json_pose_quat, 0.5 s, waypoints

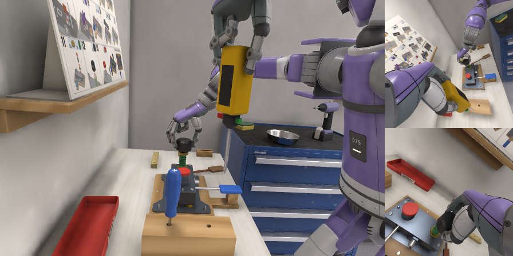R 457 -210 155, 0 0 -100, 100 -4 0, 42, tips 12 18 124, 24 74 125, 6 76 125, -10 43 56. L 425 116 408, -1 2 -100, -44 90 2, 35, tips 15 -20 124, 24 -70 125, 6 -70 125, -10 -43 56. Base. Camera 552 501 403, -16 -95 -26, -99 14 9
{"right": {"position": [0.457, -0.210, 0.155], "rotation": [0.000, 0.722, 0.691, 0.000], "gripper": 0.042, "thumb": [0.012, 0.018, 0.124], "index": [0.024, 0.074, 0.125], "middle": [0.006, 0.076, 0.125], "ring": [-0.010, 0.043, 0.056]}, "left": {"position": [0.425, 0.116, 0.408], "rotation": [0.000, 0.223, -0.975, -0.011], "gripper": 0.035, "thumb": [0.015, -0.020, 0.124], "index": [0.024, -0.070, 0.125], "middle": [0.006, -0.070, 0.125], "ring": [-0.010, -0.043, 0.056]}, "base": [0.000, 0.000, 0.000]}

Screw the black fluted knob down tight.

{"right": {"position": [0.457, -0.211, 0.155], "rotation": [0.002, 0.764, 0.646, -0.003], "gripper": 0.027, "thumb": [0.030, 0.063, 0.105], "index": [0.021, 0.050, 0.118], "middle": [0.005, 0.052, 0.117], "ring": [-0.010, 0.044, 0.056]}, "left": {"position": [0.425, 0.115, 0.409], "gripper": 0.020, "thumb": [0.020, -0.065, 0.106], "index": [0.021, -0.046, 0.117], "middle": [0.005, -0.049, 0.116], "ring": [-0.010, -0.044, 0.056]}}
